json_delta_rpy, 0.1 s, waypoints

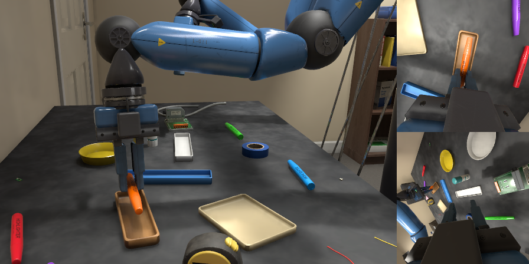R 499 -140 185, 22 58 -78, -20 -75 -62, 36. L 610 285 57, -4 19 -98, 99 17 0, 14. Base. Camera 576 853 316, -12 -95 -30, -99 13 1

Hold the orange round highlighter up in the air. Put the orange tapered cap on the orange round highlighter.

{"right": {"position": {"x": -0.2, "y": -0.1, "z": 0.1}, "rotation": {"roll": -0.1, "pitch": -0.1, "yaw": -0.6}}, "left": {"position": {"x": -0.3, "y": -0.4, "z": 0.0}, "rotation": {"roll": 0.0, "pitch": -0.1, "yaw": -0.1}, "grip": 0.00}, "base": {"forward": 0.2, "left": 0.2, "turn_left": 0.0}}
